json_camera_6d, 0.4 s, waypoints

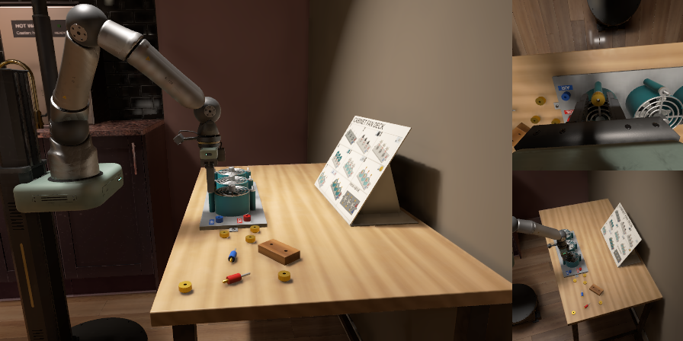R -134 47 1053, 2 97 22, -9 -22 97, 33. Camera 374, -2 -97 -23
{"arm": {"position": [-0.134, 0.047, 1.053], "rotation": [-0.996, 0.041, -0.079, -0.086, -0.221, 0.971], "gripper": 0.033}}

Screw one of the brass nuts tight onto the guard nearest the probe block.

{"arm": {"position": [-0.133, 0.047, 1.054], "rotation": [-0.996, 0.041, -0.082, -0.089, -0.222, 0.971], "gripper": 0.000}}
